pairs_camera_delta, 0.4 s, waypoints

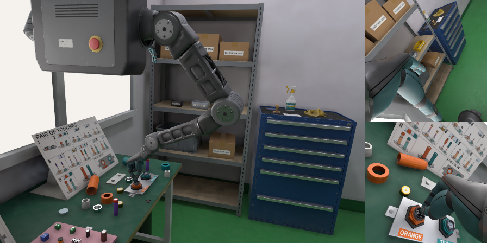R -216 259 1100, -2 97 26, -90 -13 42, 0, tips 16 43 124, 17 52 125, 6 45 63, -10 43 56. L -216 -378 1483, -5 97 23, -77 11 -63, 96, tips 15 12 123, 21 -106 124, 4 -106 125, -13 -107 122. Base. Camera 563, 4 -97 -22

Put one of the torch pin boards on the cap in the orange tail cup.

R: position x=+2 y=+2 z=-1 rotation rx=+1.1 ry=-1.0 rz=+4.7 thumb thumb_x=+2 thumb_y=+9 thumb_z=-3 index index_x=+2 index_y=-9 index_z=-4 middle middle_x=+0 middle_y=+0 middle_z=+0 ring ring_x=+0 ring_y=+0 ring_z=+0 | L: position x=+0 y=+0 z=+0 | base forward=+0 left=+0 turn_left=+0.0
